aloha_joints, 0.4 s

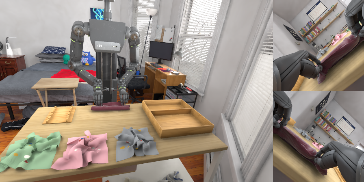R joints -19 15 -41 97 -86 -40 99, 364 -64 26, 59 4 -81, 81 0 59, 0, tips 15 41 102, 18 49 106, 3 41 103, -11 39 102, -23 41 92. L joints -24 14 -33 99 -91 -33 101, 364 94 26, 59 -3 -81, -81 1 -59, 0, tips 17 -44 100, 19 -52 106, 4 -31 101, -10 -39 102, -23 -40 92. Torso joints 858. Base. Camera 1273 -71 499, -89 26 -37, 25 96 8
[-0.425, 0.244, -0.572, 1.722, -1.587, -0.573, 1.755, 0.00, 0.017, -0.044, 0.100, 0.019, -0.052, 0.106, 0.004, -0.031, 0.101, -0.010, -0.039, 0.102, -0.023, -0.040, 0.092, -0.340, 0.266, -0.721, 1.692, -1.503, -0.700, 1.727, 0.00, 0.015, 0.041, 0.102, 0.018, 0.049, 0.106, 0.003, 0.041, 0.103, -0.011, 0.039, 0.102, -0.023, 0.041, 0.092, 0.858, 0.000, 0.000, 0.000]

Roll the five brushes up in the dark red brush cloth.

[-0.423, 0.245, -0.576, 1.711, -1.597, -0.576, 1.770, 0.00, 0.019, -0.069, 0.081, 0.016, -0.028, 0.095, 0.005, -0.028, 0.098, -0.010, -0.039, 0.102, -0.023, -0.040, 0.092, -0.339, 0.267, -0.723, 1.681, -1.513, -0.702, 1.742, 0.00, 0.019, 0.071, 0.080, 0.016, 0.023, 0.093, 0.004, 0.035, 0.099, -0.011, 0.040, 0.102, -0.023, 0.041, 0.092, 0.858, 0.000, 0.000, 0.000]
